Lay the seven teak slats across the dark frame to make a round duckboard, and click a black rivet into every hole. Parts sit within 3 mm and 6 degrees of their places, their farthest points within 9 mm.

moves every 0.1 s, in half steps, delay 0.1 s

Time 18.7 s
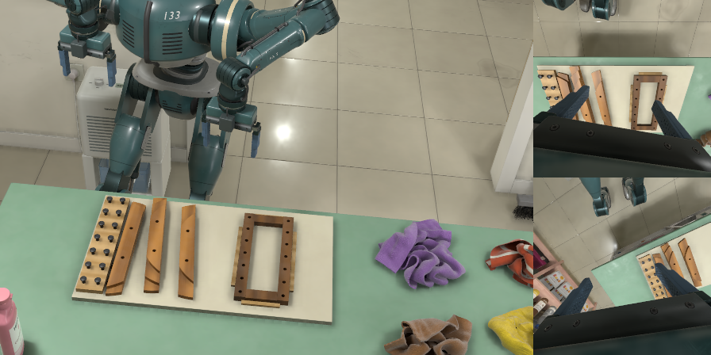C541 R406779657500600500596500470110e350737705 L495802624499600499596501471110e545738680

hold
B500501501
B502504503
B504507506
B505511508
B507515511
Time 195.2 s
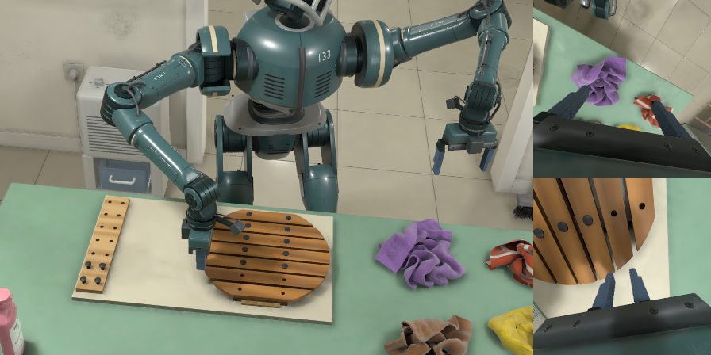C541 R476843568501600500493500400027e428772624 L634802615500600499598501519110e652737687

R392502498e454498541
R393502500e459500540
R393502500
R392502498
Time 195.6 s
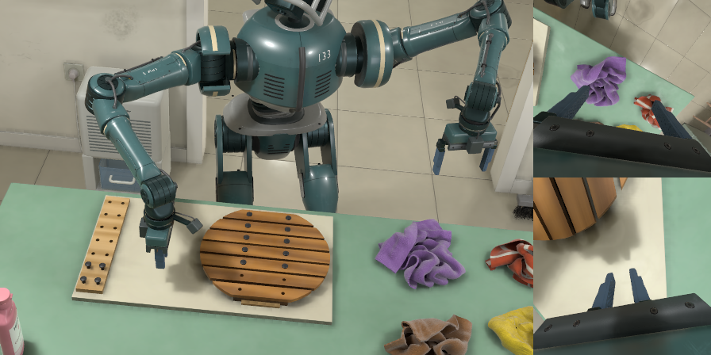C541 R452843568501600500493500400027e419773634 L634802615500600499598501519110e652738687

R392502498
R395502499
R402502499
R426500500
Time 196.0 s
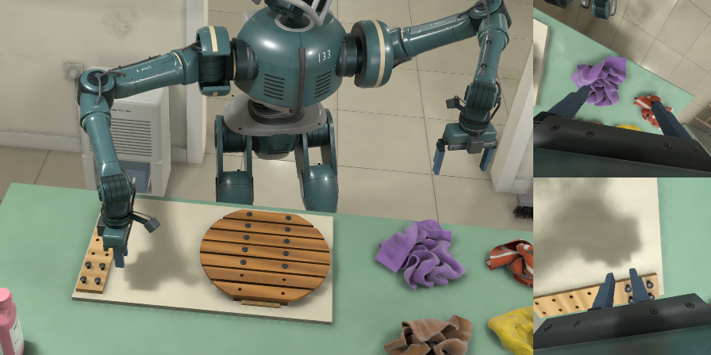C541 R430844568501600500493500400027e414775640 L634802615500600499598501519110e652737687

R453500499
R478500499
hold
R500500500
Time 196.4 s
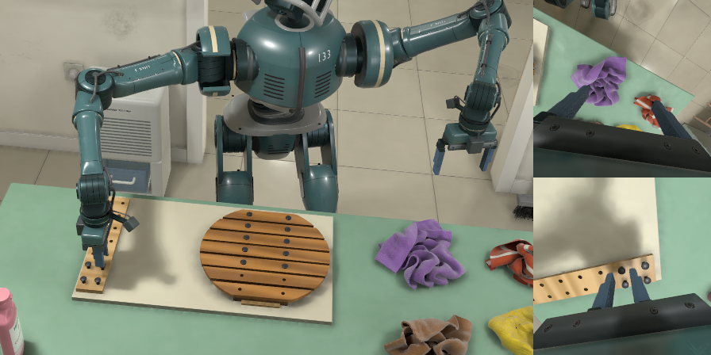C541 R423844568501600500493500400027e413775641 L634802615500600499598501519110e652737687

hold
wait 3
R500512500
R499522503501500502500
R499526503
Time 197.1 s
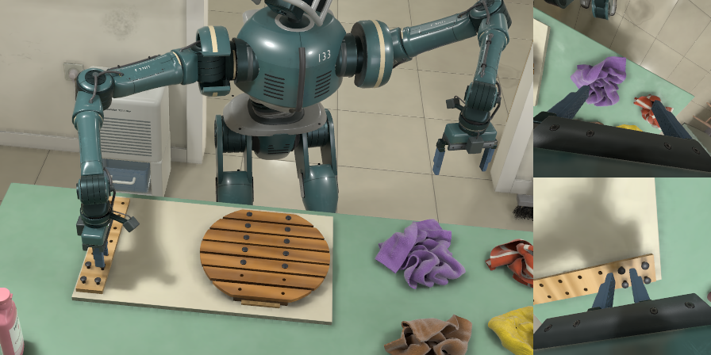C541 R423845568501600500493500400027e413776641 L634802615500600499598501519110e652737687

R500522500
R500516500
R500508500
hold
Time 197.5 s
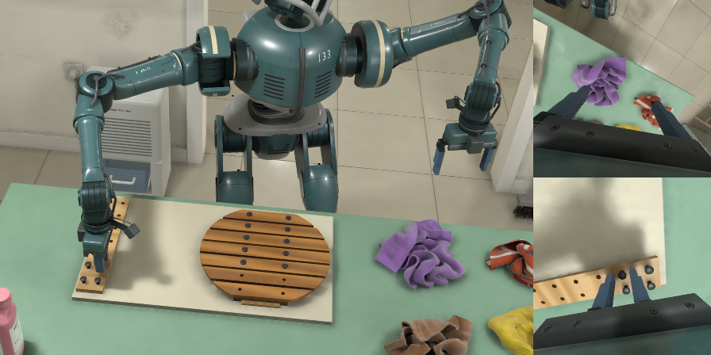C541 R423849568500600500493500400027e413777640 L634802615500600499598500519110e652737687

hold
R500500500500500500480
hold
hold
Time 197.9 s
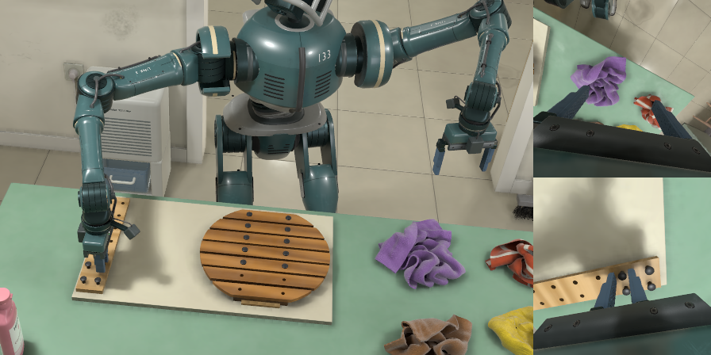C541 R423850568500600500493500400015e413777640 L634802615500600499598501519110e652737687

hold
hold
hold
R500484500
R504464500e499482503
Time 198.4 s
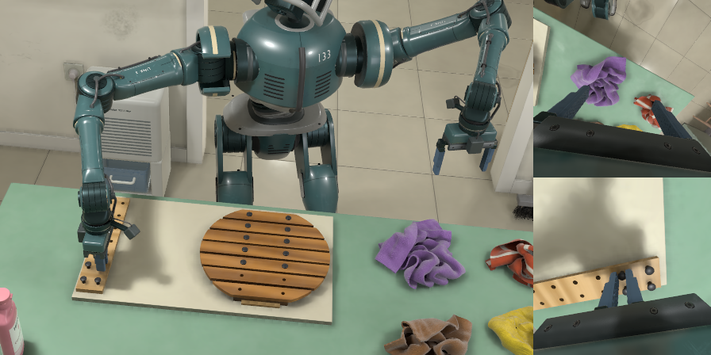C541 R423848568500600500493500400014e413777640 L634802615500600499598500519110e652737687

R521444500
R543438498
R572460497
R599488495
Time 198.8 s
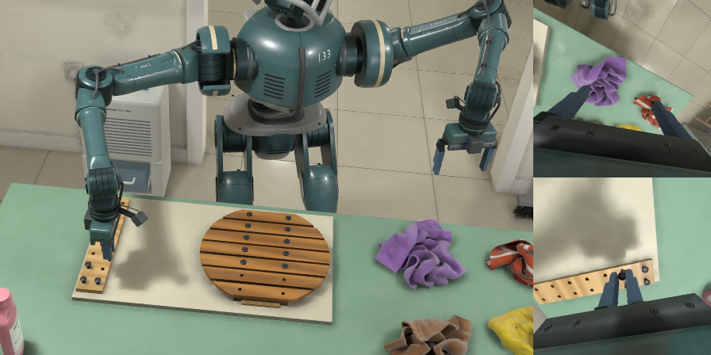C541 R432837568500600500493500400014e414773640 L634802615500600499598500519110e652737687

R611502495
R611504495
R611504495
R610504494e545488455
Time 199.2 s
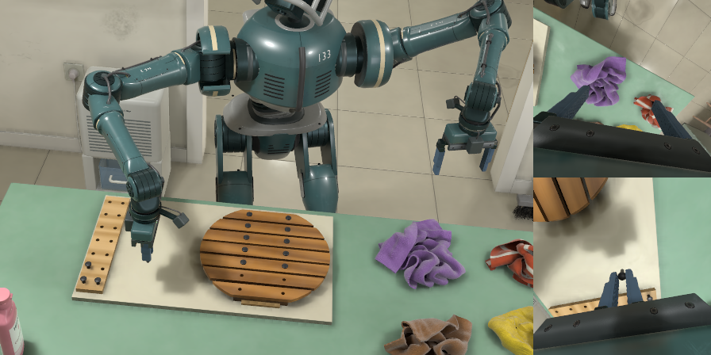C541 R456838567500600500493500400014e421771631 L634802615500600499598500519110e652737687

R608502495e550488455
R609502496e552490458
R611504495
R611504495
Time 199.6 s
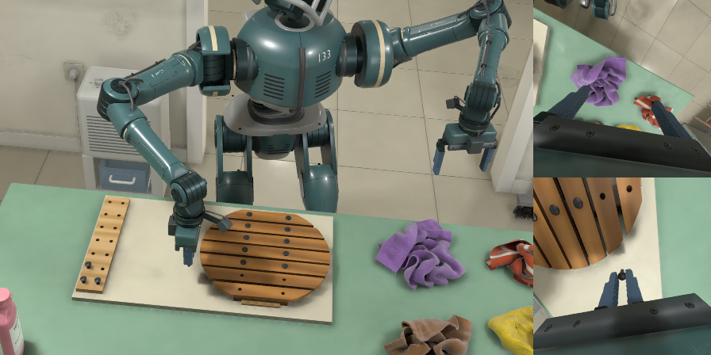C541 R480839566500600500493500400014e433769621 L634802615500600499598500519110e652737687

R608502495
R599502495
R577502497
R550502498
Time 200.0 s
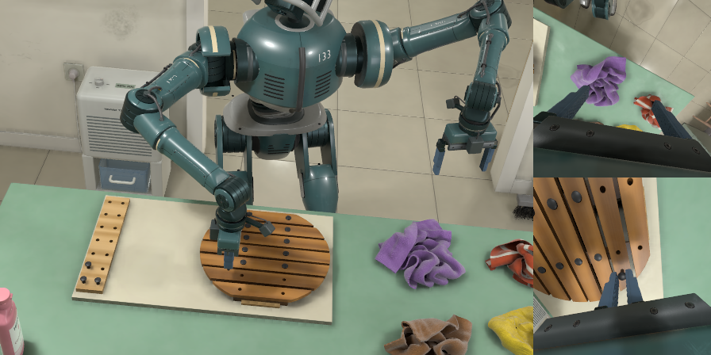C541 R501839565500600500493500400014e447770614 L634802615500600499598500519110e652737687

R522500499
hold
R500500500
hold
hold
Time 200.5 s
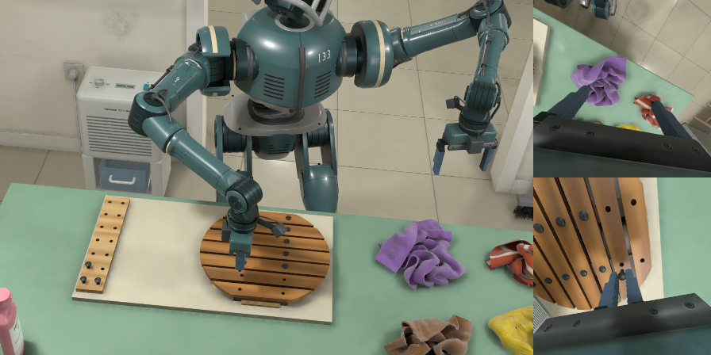C541 R504839564500600500493500400014e449770613 L634802615500600499598501519110e652737687

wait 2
R502506499
R506512499
R506514499
R504514500
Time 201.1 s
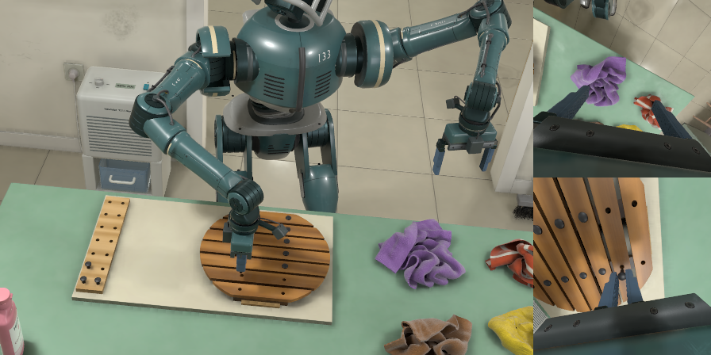C541 R505841564500600500493500400014e450771612 L634802615500600499598501519110e652737687

R503516501
R502516499
R500518500
R500522500
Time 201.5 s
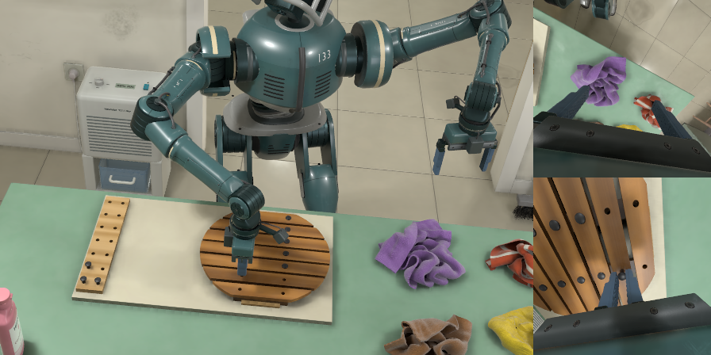C541 R505845564500600500493500400014e450773612 L634802615500600499598501519110e652737687

R500520500
R500514500
hold
hold
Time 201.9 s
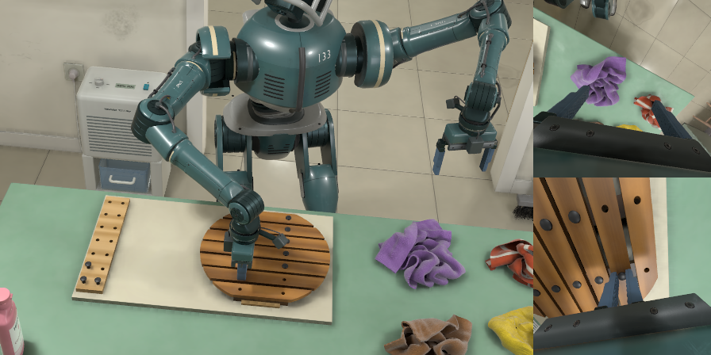C541 R505848564500600500493500400014e451774612 L634802615500600499598501519110e652737687

R500500500
hold
R500500500499500498513
hold
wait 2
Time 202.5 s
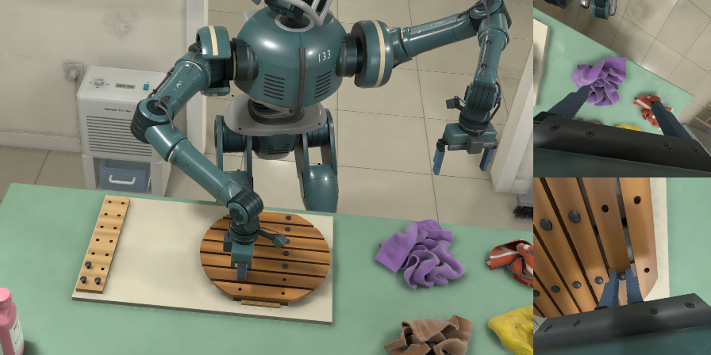C541 R505848564501600500493500400014e450774612 L634802615500600499598501519110e652737687

hold
hold
hold
hold
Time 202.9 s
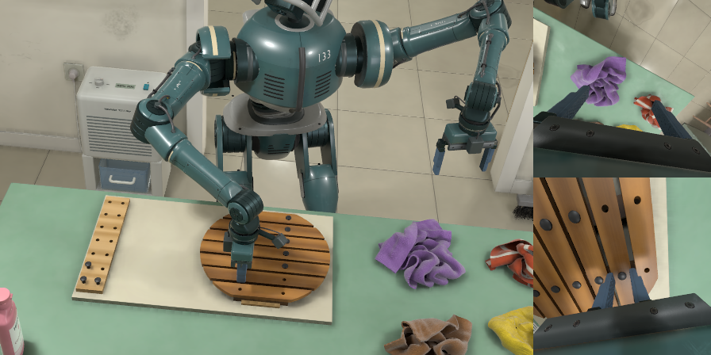C541 R505848564501600500493500400027e450774612 L634802615500600499598501519110e652737687

hold
R501494497e503488501
R500488493e506486499
R500488484e510494497
R499494478e513504495
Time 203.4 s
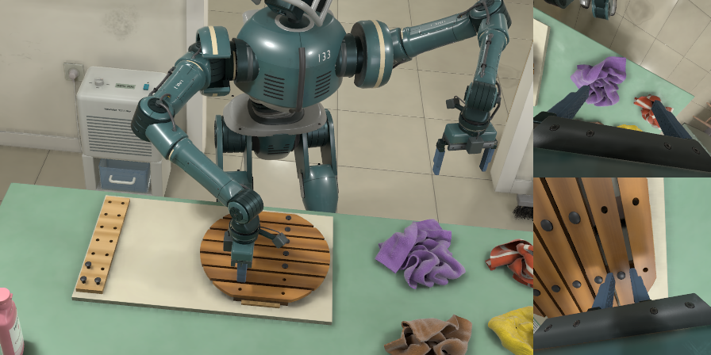C541 R505846563501600500493500400027e452772611 L634802615500600499598501519110e652737687

R498504480
R499512491
R499524498
R498532501
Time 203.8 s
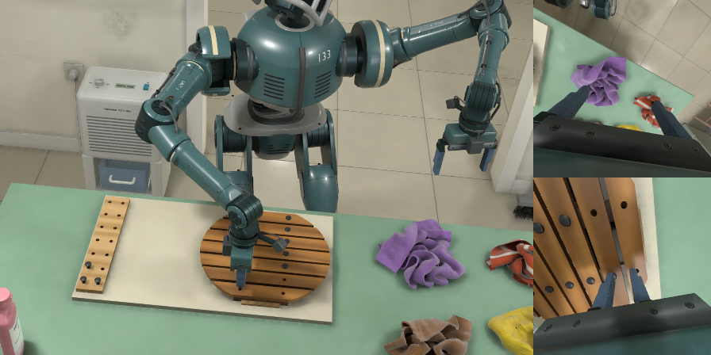C541 R505847560501600500493500400027e453774611 L634802615500600499598501519110e652737687

R497542502
R495552503501500502500
hold
hold
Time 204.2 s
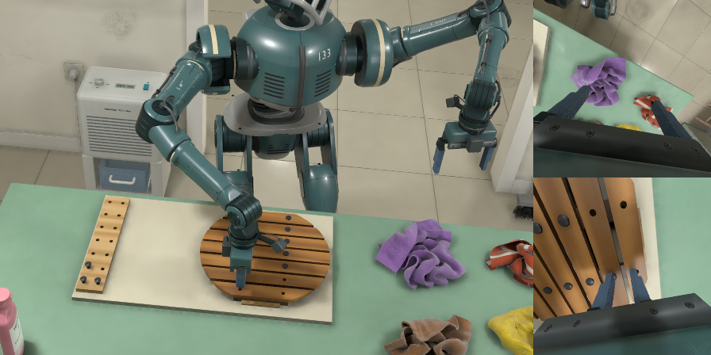C541 R505847560501600499493499400027e453775611 L634801615500600499598501519110e652737687

R495552503
hold
R495548503
R495522503
R490496503
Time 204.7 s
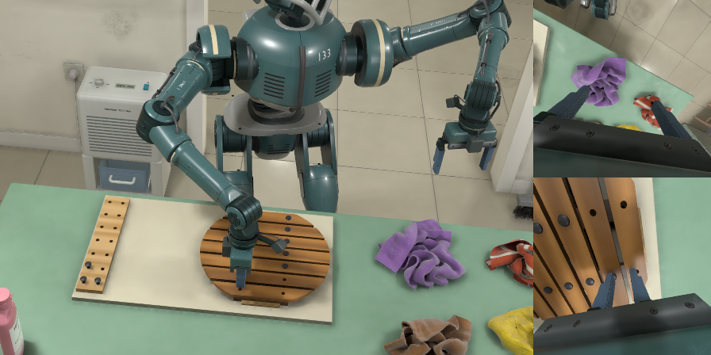C541 R505847560501600500493500400027e453774611 L634802615500600499598501519110e652738687

R464478505
R432468507
R412476508
R401494509
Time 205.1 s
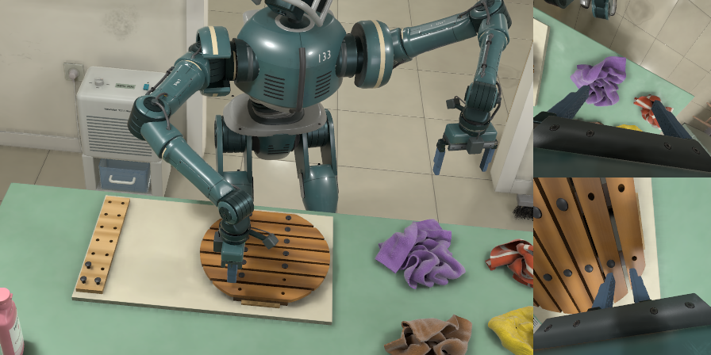C541 R495843561501600500493500400027e443772615 L634802615500600499598501519110e652737687

R397502510
R397502510e438496541
R397502510
R398502509
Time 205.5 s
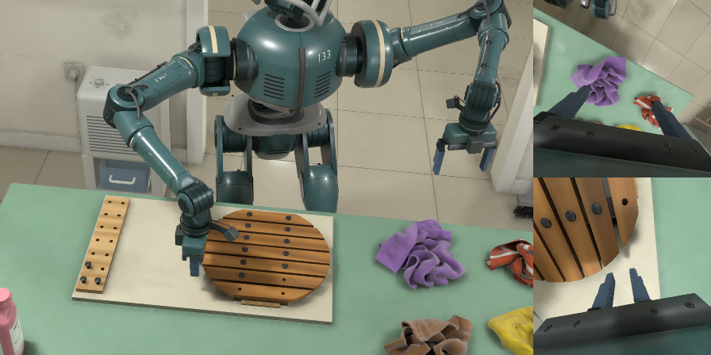C541 R473843563501600500493500400027e429772624 L634802615500600499598501519110e652737687

R397502510
R396500508
R397502510
R398502509
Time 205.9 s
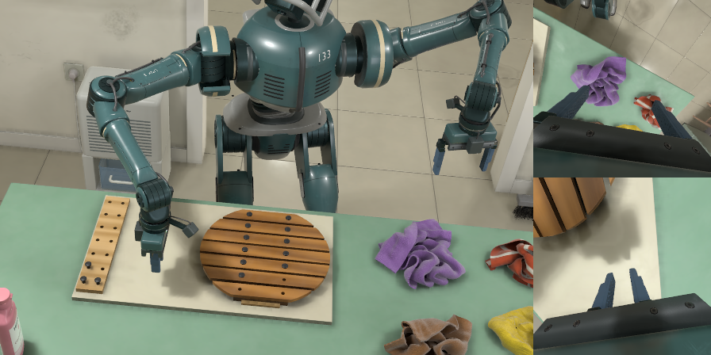C541 R450843565501600500493500400027e419774633 L634802615500600499598501519110e652737687

R398502509
R398502509
R401502509e481498527
R408502510
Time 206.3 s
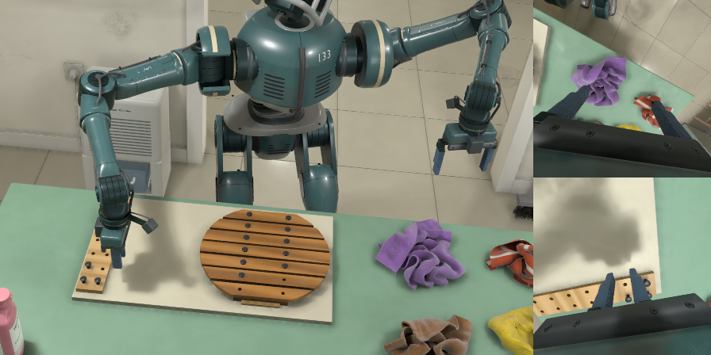C541 R428844567501600500493500400027e413775640 L634802615500600499598501519110e652737687

R431500505
R456502505
R479500500
hold
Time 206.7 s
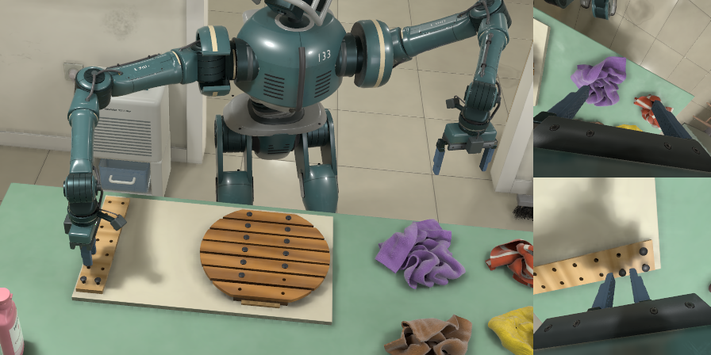C541 R415844569501600500493500400027e412775642 L634802615500600499598501519110e652737687

R500500500
hold
hold
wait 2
R500512500
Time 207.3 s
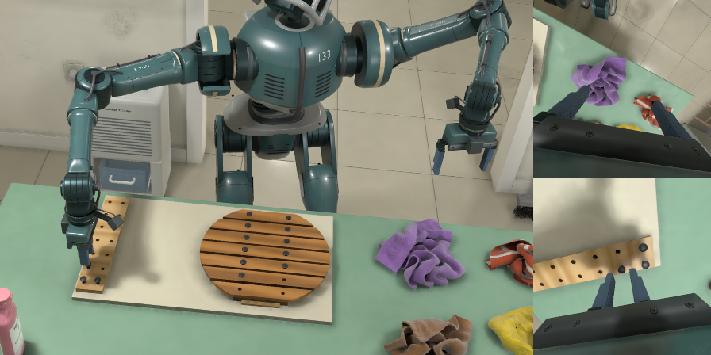C541 R415844569500600500493500400027e412775642 L634802615500600499598501519110e652737687

R503522501
R503526501
R502522499
R500516500
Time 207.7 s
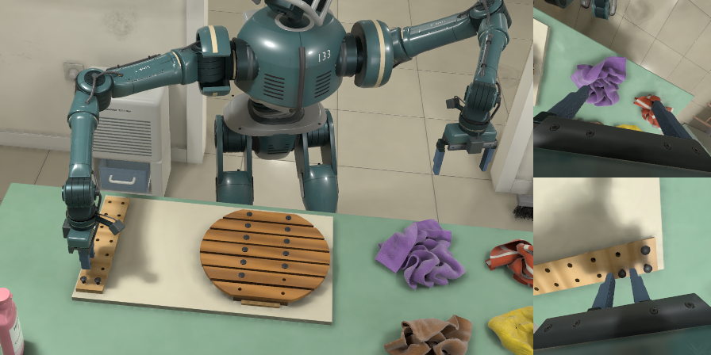C541 R415848569500600500493500400027e412777642 L634802615500600499598501519110e652737687

R500508500
R500502500
hold
R500500500500500500480
hold
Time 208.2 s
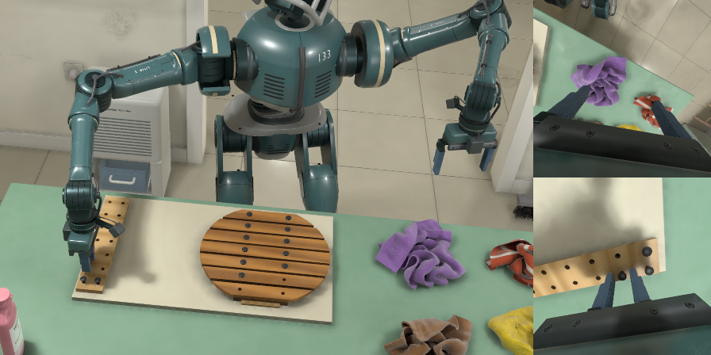C541 R415850569500600500493500400027e412777642 L634802615500600499598501519110e652737687

hold
hold
hold
hold
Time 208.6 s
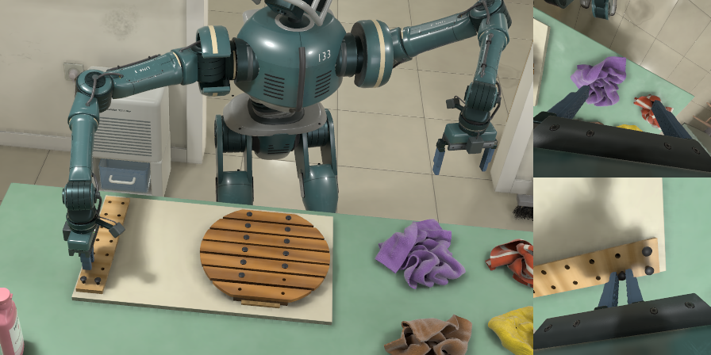C541 R415850569500600500493500400014e412777642 L634802615500600499598501519110e652737687

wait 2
R500484500
R503466501
R518446499
R538438498
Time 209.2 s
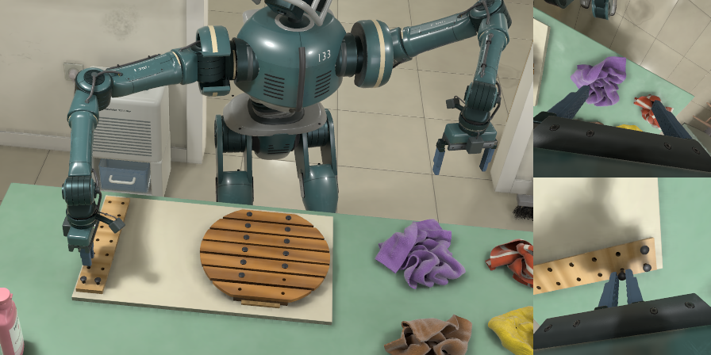C541 R417843569501600500493500400014e412775642 L634802615500600499598500519110e652737687

R570456496501500502500
R596484495
R608500495
R608504495e526486466
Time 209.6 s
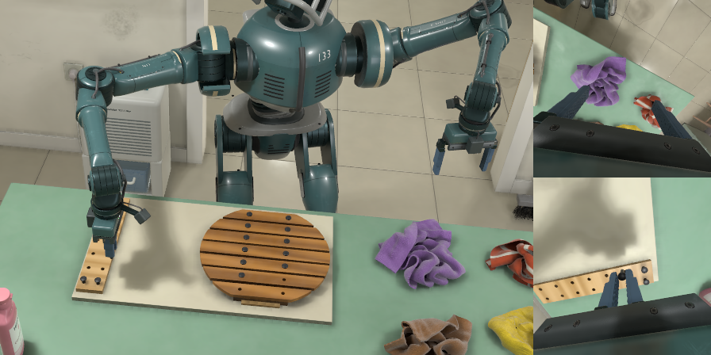C541 R435837568499600500493500400014e414773639 L634802615500600499598500519110e652737687

R608504495
R608502495
R608502495
R607502493
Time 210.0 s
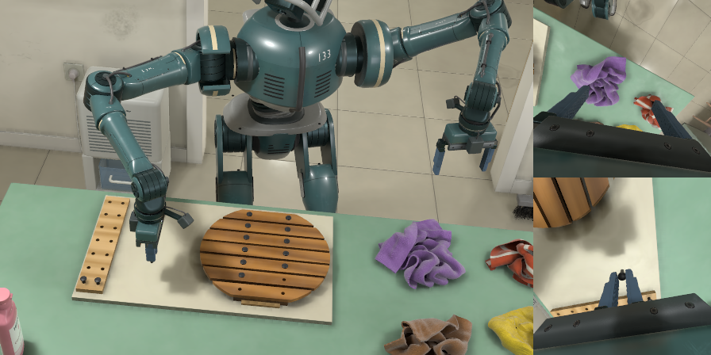C541 R459838566500600500493500400014e422771630 L634802615500600499598500519110e652737687

R608502495
R610502494e557490455
R610502494e563488456
R607502493
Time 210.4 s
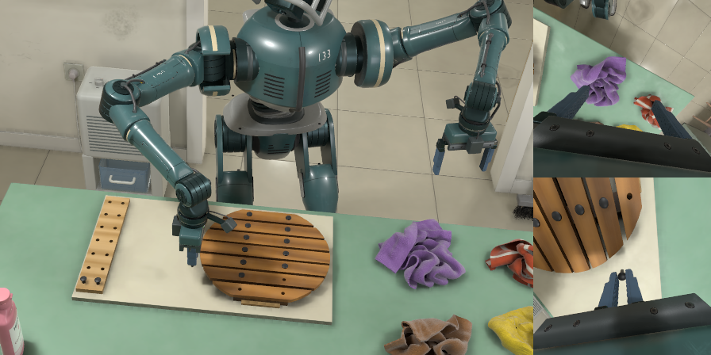C541 R482838565500600500493500400014e434769620 L634802615500600499598500519110e652737687

R605502494
R608502495
R608502495
R608502495
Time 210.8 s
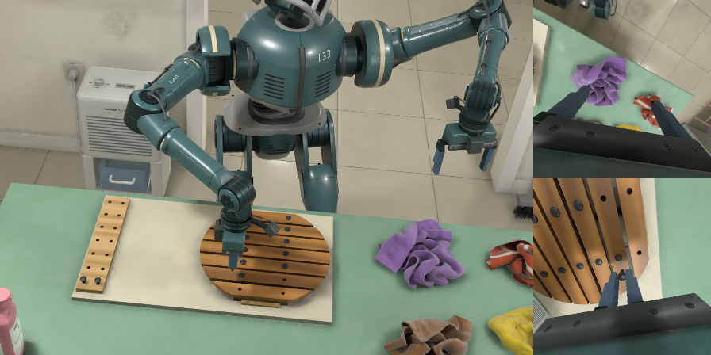C541 R506839564499600500493500400014e451770612 L634802615500600499598500519110e652737687

R605502494
R597502496
R574500496
R547500498
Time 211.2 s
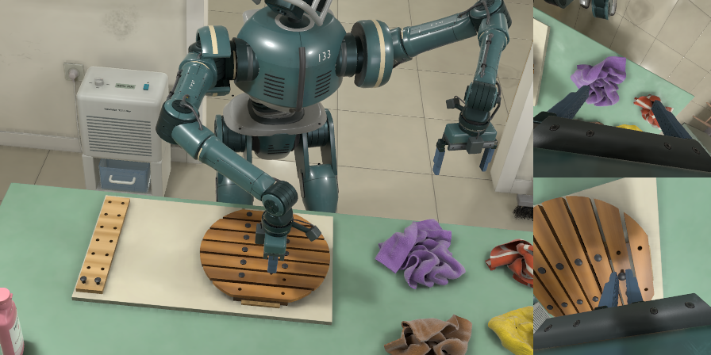C541 R526839562499600500493500400014e468771608 L634802615500600499598500519110e652737687

R522502499
hold
hold
hold
hold
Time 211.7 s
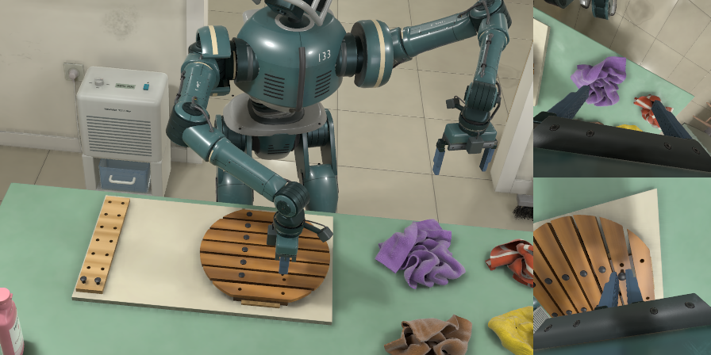C541 R529839562500600500493500400014e471772607 L634802615500600499598501519110e652737687

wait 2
R503506498
R506512499
R506516499
R504516500499500498500
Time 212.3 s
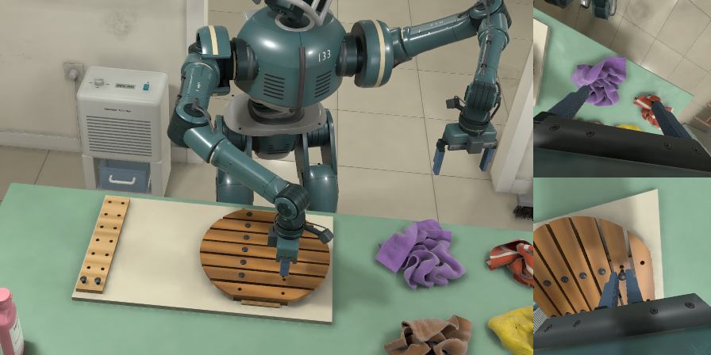C541 R530841562500600500493500400014e472773607 L634802615500600499598501519110e652737687

R503516501
R500516500
R500520500
R500522500
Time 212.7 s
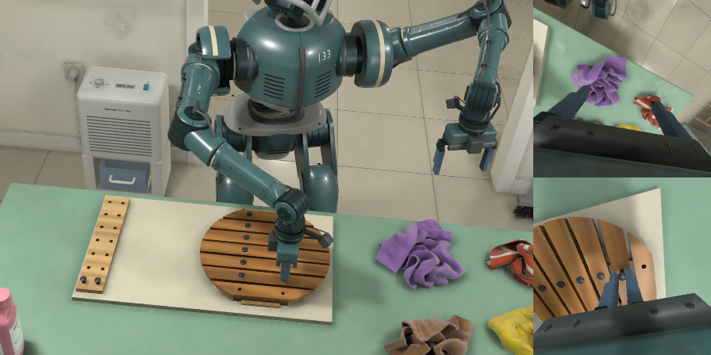C541 R530845562500600500493500400014e472775607 L634802615500600499598501519110e652737687

R500518500
R500512500
R500508500
hold
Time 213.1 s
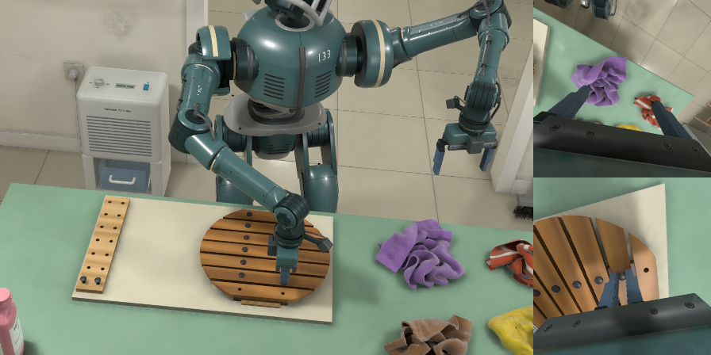C541 R530848562500600500493500400014e472776607 L634802615500600499598501519110e652737687

hold
hold
R500498500500500500513
hold
hold
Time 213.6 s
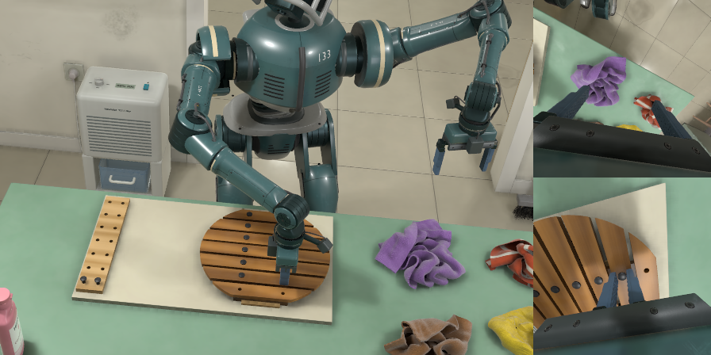C541 R530848562500600500493500400026e472776607 L634802615500600499598501519110e652737687

hold
R499498498
R500490496e504490500
R500488488e509492499
R500492479e515500498
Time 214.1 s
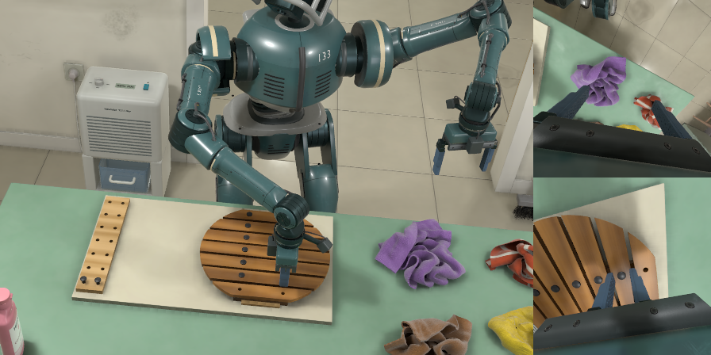C541 R530846561501600500493500400027e473775607 L634802615500600499598500519110e652737687

R499500478e518502499
R498508485e513504499
R499518494e506512499
R497528499
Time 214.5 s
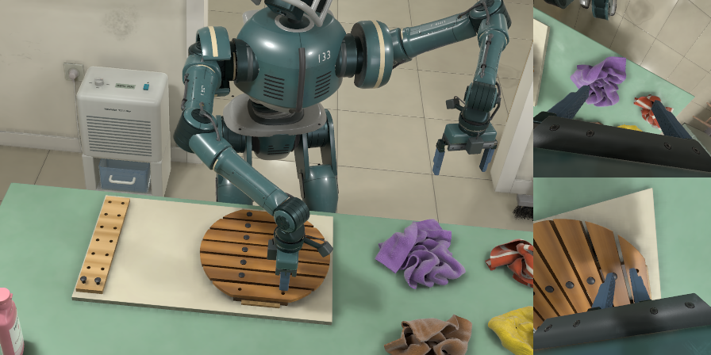C541 R530847558500600500493500400027e476776607 L634802615500600499598501519110e652738687

R497542502
R495550503
R495556503
hold
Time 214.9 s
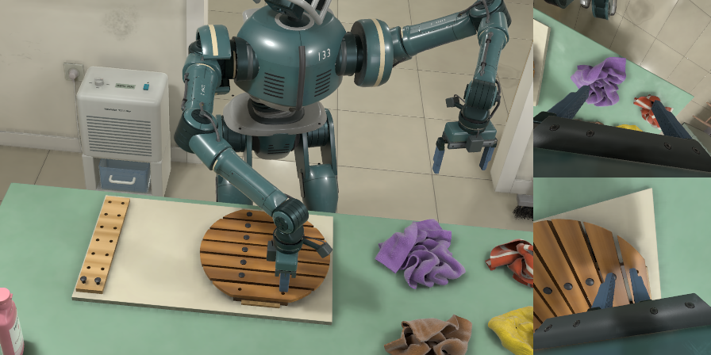C541 R530847558502600499493499400027e476777607 L634801615500600499598501519110e652737687

hold
R494524501
R488496503
R459478501
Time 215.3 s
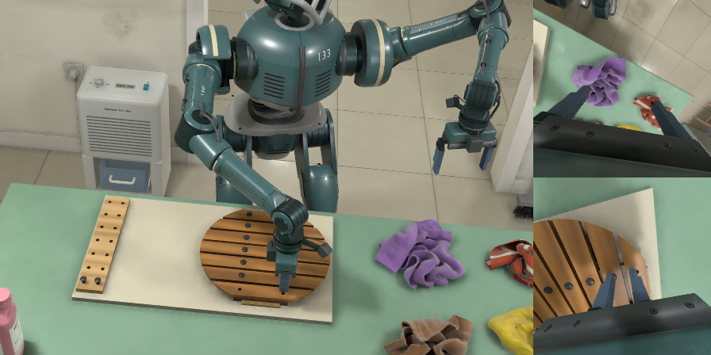C541 R530847558501600501493501400027e475776607 L634802615500600499598501519110e652738687

R426468500
R406478497
R396494496
R392500498
